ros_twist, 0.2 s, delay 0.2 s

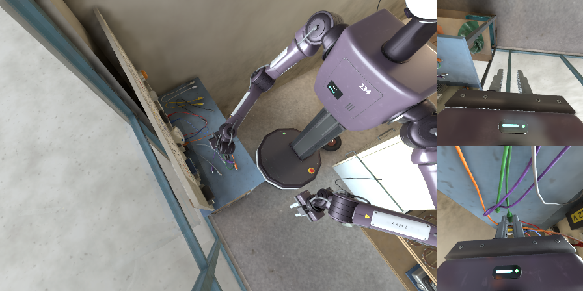R 520 -259 46, -4 -65 -76, 100 -6 0, 11. L 407 271 165, 29 0 -96, 0 100 0, 30. Base. Camera 677 137 1125, -12 -29 -95, -87 50 -4

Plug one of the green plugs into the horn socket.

right_twist: {linear: {x: 0.009, y: 0.045, z: 0.086}, angular: {x: 0.01, y: 0.00, z: 0.67}}
right_gripper: {position: 0.000}
left_twist: {linear: {x: 0.000, y: 0.000, z: 0.000}, angular: {x: 0.00, y: 0.00, z: 0.00}}
left_gripper: {position: 0.030}
cmd_vel: {linear: {x: 0.000, y: 0.000}, angular: {z: 0.00}}
